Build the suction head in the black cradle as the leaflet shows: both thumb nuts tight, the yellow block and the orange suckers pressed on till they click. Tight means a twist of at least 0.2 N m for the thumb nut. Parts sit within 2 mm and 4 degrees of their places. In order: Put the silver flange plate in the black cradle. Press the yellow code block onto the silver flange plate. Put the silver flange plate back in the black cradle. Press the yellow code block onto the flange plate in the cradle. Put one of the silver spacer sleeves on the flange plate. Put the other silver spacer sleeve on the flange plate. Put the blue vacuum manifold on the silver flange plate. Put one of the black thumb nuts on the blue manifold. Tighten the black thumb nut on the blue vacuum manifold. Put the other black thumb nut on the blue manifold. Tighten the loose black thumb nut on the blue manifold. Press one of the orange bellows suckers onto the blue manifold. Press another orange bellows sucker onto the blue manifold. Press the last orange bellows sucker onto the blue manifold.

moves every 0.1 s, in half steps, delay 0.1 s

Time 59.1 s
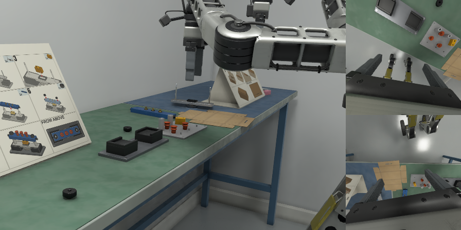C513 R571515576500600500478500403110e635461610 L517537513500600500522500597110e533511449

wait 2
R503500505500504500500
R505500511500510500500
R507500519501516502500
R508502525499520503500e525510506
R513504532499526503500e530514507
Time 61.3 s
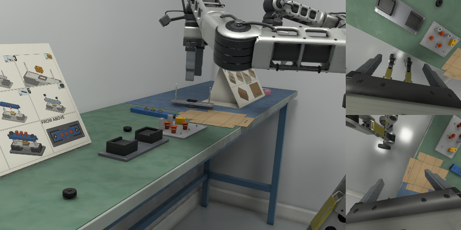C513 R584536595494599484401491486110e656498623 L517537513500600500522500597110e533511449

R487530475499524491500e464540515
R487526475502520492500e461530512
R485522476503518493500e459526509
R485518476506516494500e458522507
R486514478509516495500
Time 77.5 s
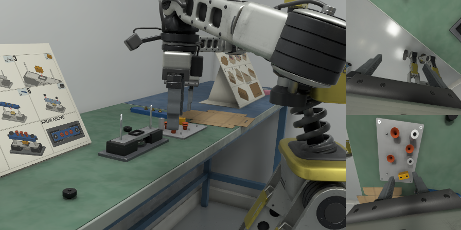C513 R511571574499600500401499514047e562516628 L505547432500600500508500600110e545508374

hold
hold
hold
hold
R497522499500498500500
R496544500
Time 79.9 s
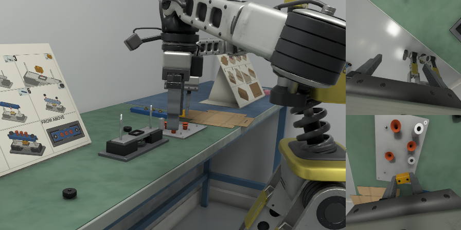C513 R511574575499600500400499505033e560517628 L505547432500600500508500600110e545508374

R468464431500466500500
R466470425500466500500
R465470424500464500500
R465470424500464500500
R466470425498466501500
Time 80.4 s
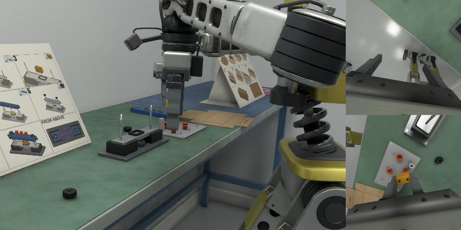C513 R502563556500600500404500472033e538519618 L505547432500600500508500600110e545508374

R466470425498466501500
R466472425500466500500e433480435
R466478425500466500500e441468438
R467482427498468501500e451468436
R468488429498468501500 Le504494498
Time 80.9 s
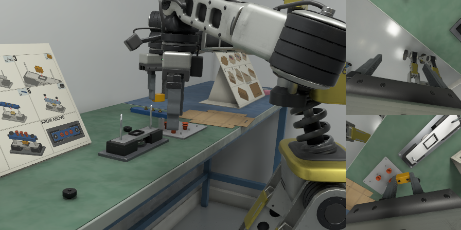C513 R493556536501600500418501443033e519514601 L505548432500600500508500600110e545509374

R468500431501466502500
R471520436501468502500
R473532442498470501500
R479550450498470501500
R479556457498470501500
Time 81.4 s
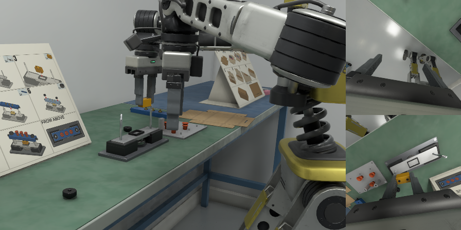C513 R485557519500600500436501423033e509514584 L505548432500600500508500600110e545508374

R485552465500476500500
R491540478500486500500
R495522489
hold
hold
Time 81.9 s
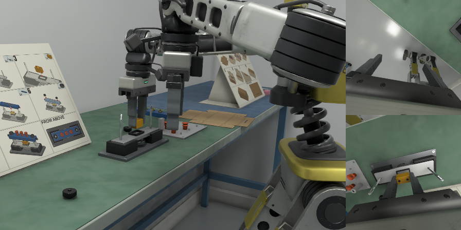C513 R481570510501600500454500411033e507519577 L505547432500600500508500600110e545508374

hold
R500500500500498500500
hold
hold
R500506500
R500512500
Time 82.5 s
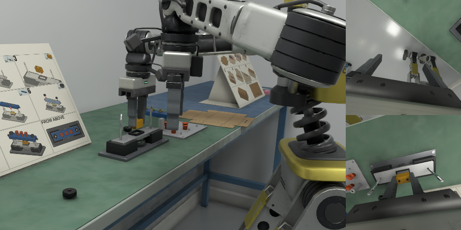C513 R481570510500600500454500411033e507519577 L505548432500600500508500600110e545508374

R500514500
R500514500
R500516500
R500514500
R500510500
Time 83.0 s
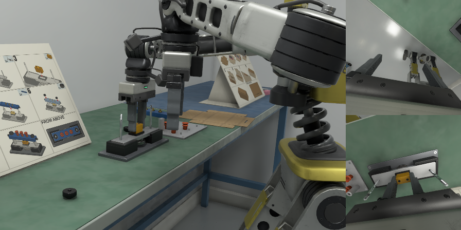C513 R481573510500600500454500411033e507521577 L505547432500600500508500600110e545508374

R500504500
hold
hold
R500500500
R500498500
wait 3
R500498500500498500514
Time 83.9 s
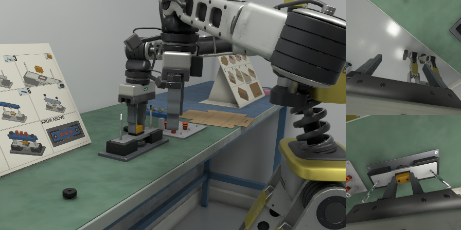C513 R481574510500600500454500411033e508522577 L505548432500600500508500600110e545508374

R500498500500498500511
hold
hold
R500494500500500500488
R502470504
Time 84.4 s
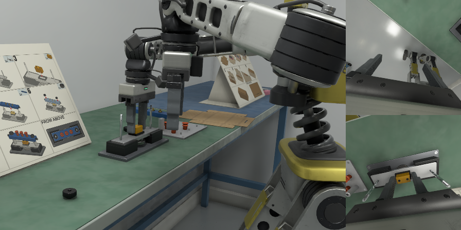C513 R481574510500600500455500411033e508521577 L505547432500600500508500600110e545508374

R503442507500504500500
R505440513500516500500
R504450516500530500500
R505458522500538500500
R508460525500538500500
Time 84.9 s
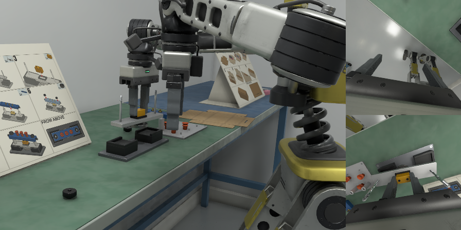C513 R482562513500600500442500419033e508516579 L505548432500600500508500600110e545508374

R511468530500538500500
R512476534500538500500
R514484538502538499500
R515490541502538499500
R516496543500538500500
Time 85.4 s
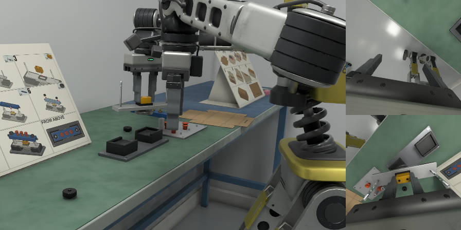C513 R485555522500600500417500445033e510513587 L505548432500600500508500600110e545508374

R516500543500538500500
R514504544500538500500
R514508544500536500500
R515514541500536500500
R515518539500538500500
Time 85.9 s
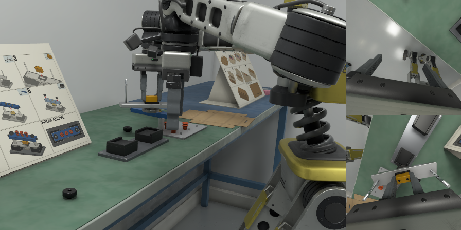C513 R489557534500600500403500478033e517514598 L505548432500600500508500600110e545508374

R514522538500538500500
R514524538502538499500
R514524538502538499500e529504531
R514522538500538500500e530500531
R514522538500536500500
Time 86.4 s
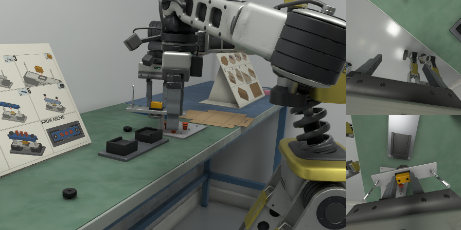C513 R493564544500600500401500514033e525517607 L505548432500600500508500600110e545508374

R515524539500536500500
R514522538500536500500
R513524536501532497500
R510524524501520497500
hold
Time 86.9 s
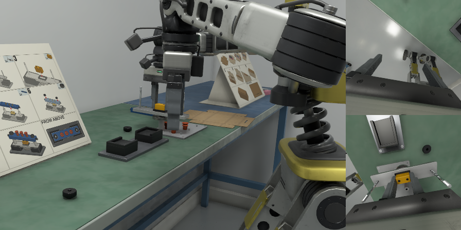C513 R496567553499600499410499544034e533518615 L505547432500600500508500600110e545508374

hold
hold
hold
R502512506505500496490
R501502502505500496490
R500496500501498497490
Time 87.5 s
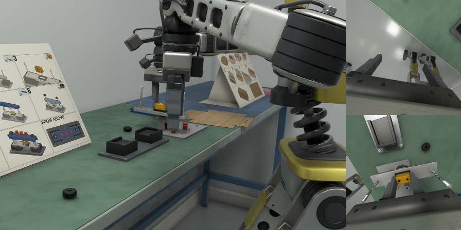C513 R496567553499600499411500546033e534518615 L505548432500600500508500600110e545508374

R500488500
R502480499
R499474498
R499468498
R500470500
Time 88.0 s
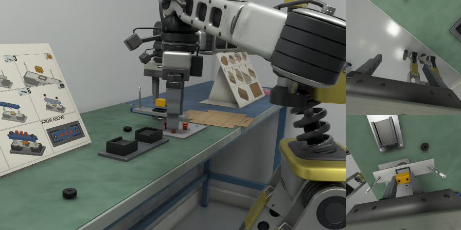C513 R496562553500600500411500545033e533517615 L505547432500600500508500600110e545508374

R500482500
hold
hold
R500500500
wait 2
R508502509500486500500
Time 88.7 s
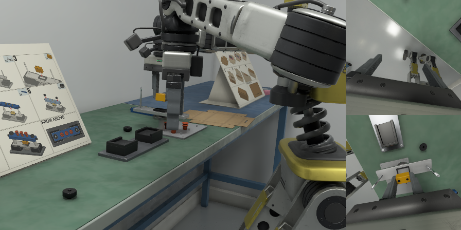C513 R496559553500600500411500545033e533515615 L505547432500600500508500600110e545508374

R515504520500470500500
R519506524500464500500
R519506524500464500500
R519508524500464500500
R519508524500464500500
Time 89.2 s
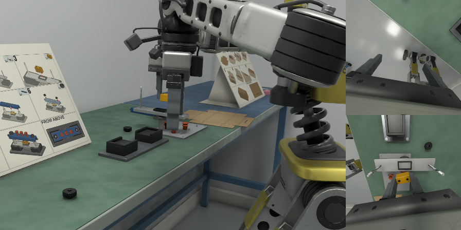C513 R499560557500600500403500525033e538515618 L505547432500600500508500600110e545508374

R518508523500464500500
R516510523502464499500
R516512523502462499500
R518512521500462500500
R518512521500464500500
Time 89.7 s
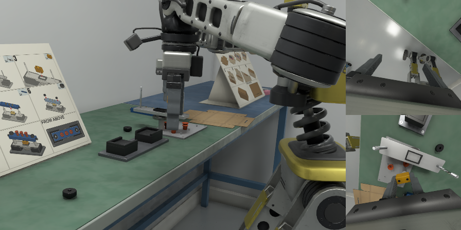C513 R505563564500600500401500487033e546515623 L505548432500600500508500600110e545508374

R516514522500464500500
R516514522499464498500
R515514520500464500500
R513514516500464500500
R513514516500464500500
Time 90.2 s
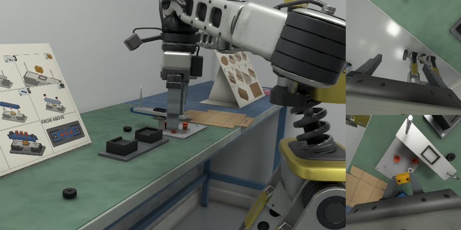C513 R509566570500600500411500454033e554515626 L505547432500600500508500600110e545508374

R515518520500464500500
R516522523500464500500
R516524522500464500500
R512524517500462500500
R510524513500462500500
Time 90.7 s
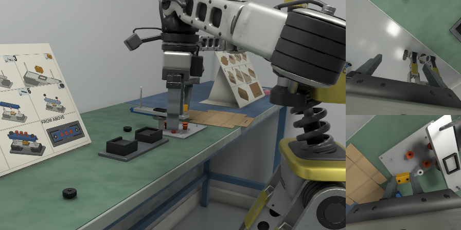C513 R513572575500600500432500427033e562515628 L505547432500600500508500600110e545508374

R509524511500466500500
R508528508500476500500
R505530507500486500500
R502524504500494500500
R501518502
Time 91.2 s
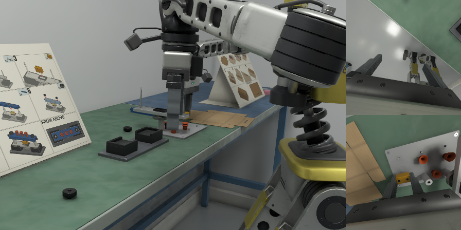C513 R515579578500600500454500411033e566515629 L505547432500600500508500600110e545508374

R499514498
R499512498
R500508500
hold
hold
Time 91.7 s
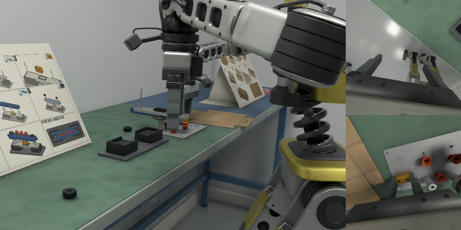C513 R515583578500600500454500411033e566516629 L505547432500600500508500600110e545508374

hold
R500500500500498500514
R500500500500498500511
hold
hold
R500484500500502500510
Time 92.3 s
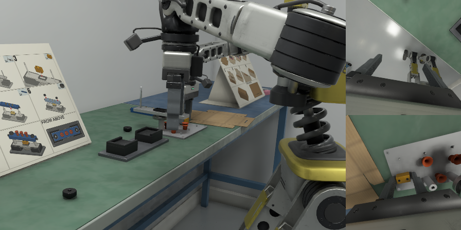C513 R515583578500600500455500411044e566516629 L505547432500600500508500600110e545508374

R499456498
R490436487
R474430465e450492489
R458434446e420494480
R448446433
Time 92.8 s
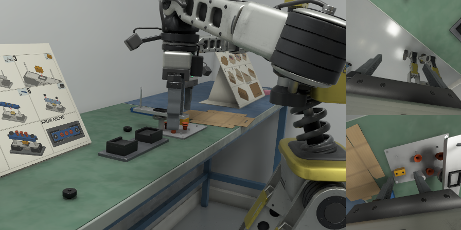C513 R513571575500600500454500411054e561515628 L505547432500600500508500600110e545508374

R445458428
R449468431
R455476441
R465482454
R479488470
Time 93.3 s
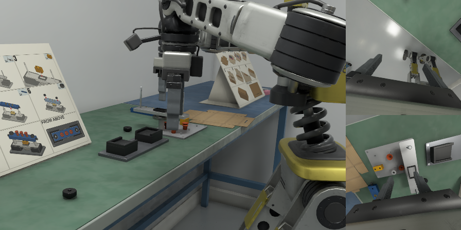C513 R499560557500600500454500411054e537515617 L505548432500600500508500600110e545508374

R490496487
hold
hold
R501500502
hold
hold
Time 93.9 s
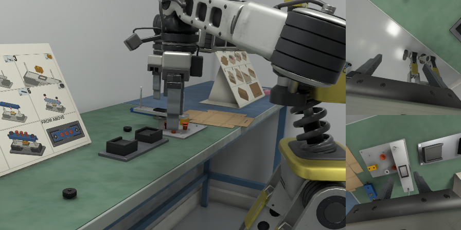C513 R496558553500600500454500411054e532515614 L505547432500600500508500600110e545508374

hold
R500520500500498500497
R498540501500498500497
R498548501
R497544499
R500540500
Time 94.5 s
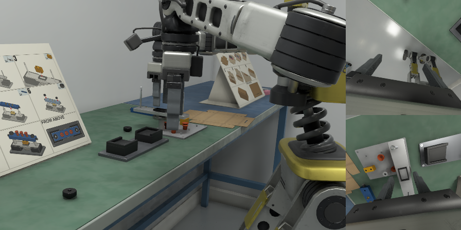C513 R496565553500600500455500411051e533517614 L505547432500600500508500600110e545508374

R500532500
R500518500
R500506500
hold
R500500500501500502460
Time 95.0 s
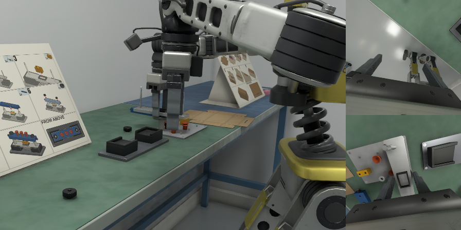C513 R496572553500600500455500411051e534520614 L505547432500600500508500600110e545508374

R500500500500500500460
R500500500500500500460
hold
hold
hold
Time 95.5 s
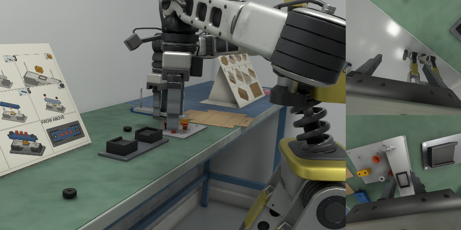C513 R496572553500600500455500411039e534520614 L505547432500600500508500600110e545508374

R499482492500502500500
R498466481500508500500
R495470474500520500500
R496484469500530500500e474492479
R494494466500536500500e473496477
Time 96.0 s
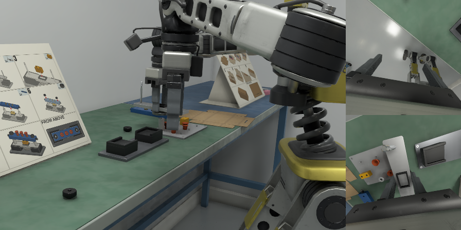C513 R495567549500600500446500416039e531519612 L505548432500600500508500600110e545508374

R494500461500536500500e471500473
R495502458500536500500
R495502457500536500500
R495502457500536500500
R494502459498536501500
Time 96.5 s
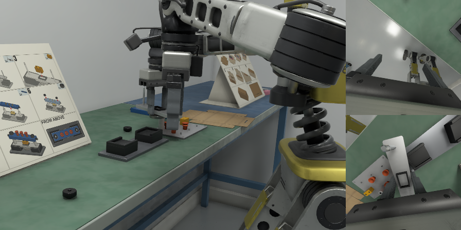C513 R494568538500600500420501439039e523519605 L505547432500600500508500600110e545508374

R494502459498534501500
R495500457500534500500
R495500457500536500500
R494502459500536500500
R495502458500536500500
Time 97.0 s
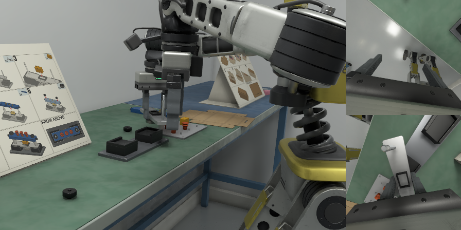C513 R492569527500600500405500469039e516521595 L505548432500600500508500600110e545508374

R495502458501536502500
R495502458501536502500
R494502459500536500500
R493502457498536501500
R495502457498536501500
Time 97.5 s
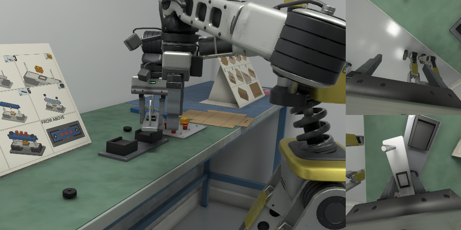C513 R490570515500600501400500504039e511523585 L505547432500600500508500600110e545508374

R495500458500534500500
R494500461500534500500
R495502463500536500500
R497504467500534500500
R497510473498524501500
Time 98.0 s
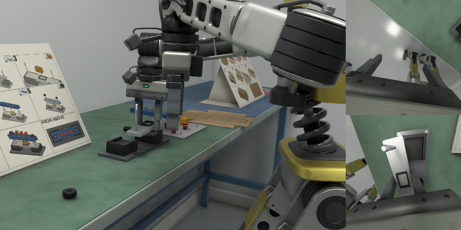C513 R489571505500600500406500534039e507524574 L505548432500600500508500600110e545508374

R498516479498514501500
R497510488
R498502496
hold
hold
hold
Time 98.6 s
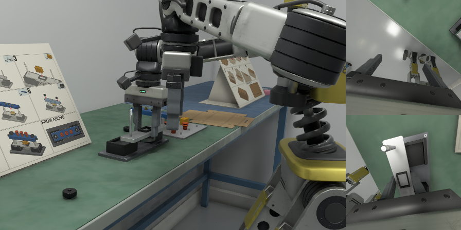C513 R488574501500600500411500545039e507526570 L505548432500600500508500600110e545508374

R490502513
R479506528
R473510538 L500500500
R474512535
R478514529504502498500
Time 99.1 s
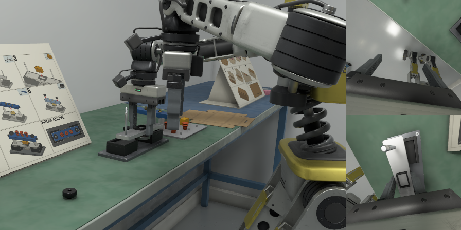C513 R484575507500600499411500545039e508526574 L505547432500600500508500600110e545508374

R484504518
R493504509
R497508503
R500512500
R500512500
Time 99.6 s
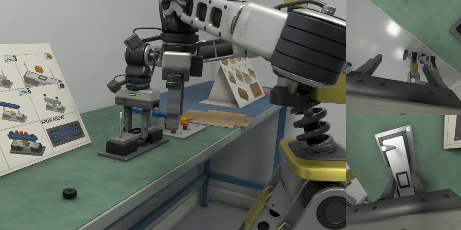C513 R481578510500600500411500546040e509527576 L505547432500600500508500600110e545508374

hold
hold
hold
R500498500
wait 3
R500500500500500500514
R500500500500500500511
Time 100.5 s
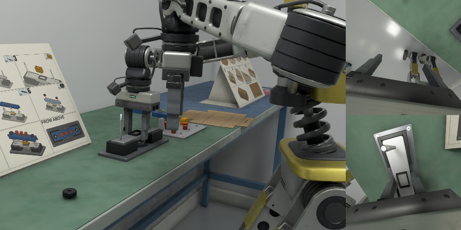C513 R481579510500600500411500546039e509528576 L505548432500600500508500600110e545508374

hold
hold
R501490502
R503466507
R513452525
R530464559
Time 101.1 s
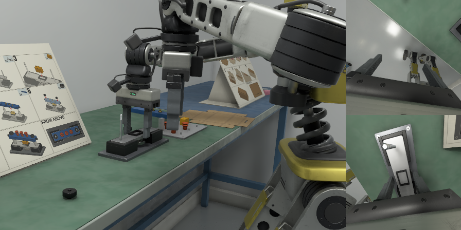C513 R481576511500600500411500546050e509526577 L505548432500600500508500600110e545508374

R543484586
R550496596
R550500598
R551500598
R551500600501500497482
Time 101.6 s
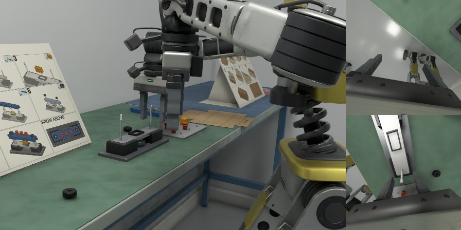C513 R492571532499600500411500546050e519524599 L505548432500600500508500600110e545508374

R551500600
R550502598
R550502598
R548500597500500500500
R545502590
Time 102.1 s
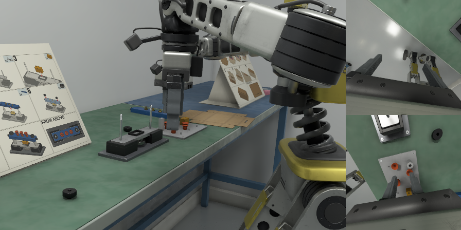C513 R506571559500600500411500546032e543521620 L505548432500600500508500600110e545508374

R540506579
R532508560
R521508539
R510504518
R502502506
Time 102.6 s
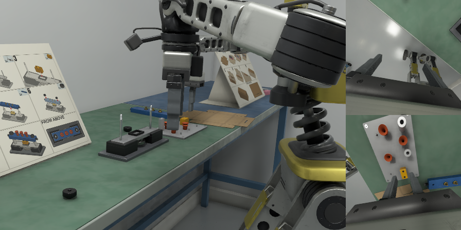C513 R515572577500600500411500546032e566515629 L505547432500600500508500600110e545508374

hold
hold
hold
R500522500
R500544500
R499548498
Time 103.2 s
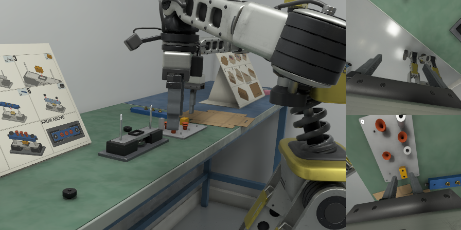C513 R516576578500600500411500546032e567515629 L505548432500600500508500600110e545508374

R499538498
R500522500
hold
hold
R500500500500500500467
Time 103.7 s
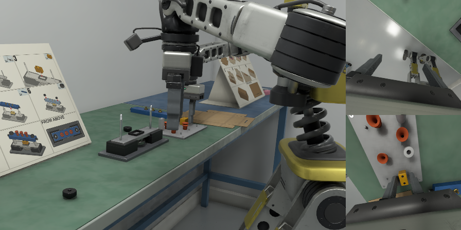C513 R516583578500600500411500546032e566517629 L505547432500600500508500600110e545508374

hold
hold
hold
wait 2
R495472493
R490444481
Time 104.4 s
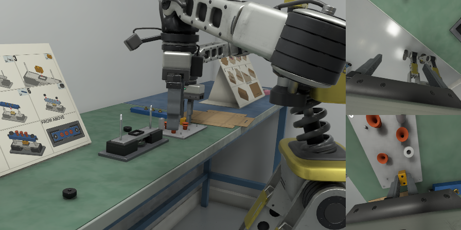C513 R516583578500600500411500546018e566517629 L505548432500600500508500600110e545508374

R479434455
R467440432e414508476
R457450419e392504461
R453460411e390508451
R454464409e394506441
